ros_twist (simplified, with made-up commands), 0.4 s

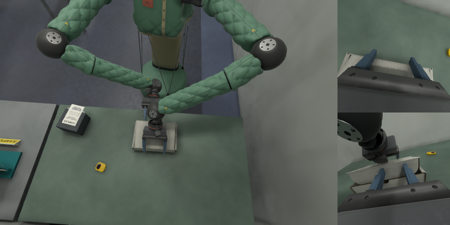R 751 107 83, 99 14 -3, 14 -99 0, 50. L 898 163 63, 72 10 -68, 14 -99 1, 90. Base. Camera 1051 251 922, -40 -6 -92, -21 98 2

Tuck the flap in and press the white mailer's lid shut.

right_twist: {linear: {x: -0.005, y: -0.002, z: -0.026}, angular: {x: 0.00, y: 0.00, z: 0.00}}
right_gripper: {position: 0.050}
left_twist: {linear: {x: 0.000, y: 0.000, z: 0.002}, angular: {x: 0.03, y: -0.19, z: -0.01}}
left_gripper: {position: 0.090}
cmd_vel: {linear: {x: 0.000, y: 0.000}, angular: {z: 0.000}}
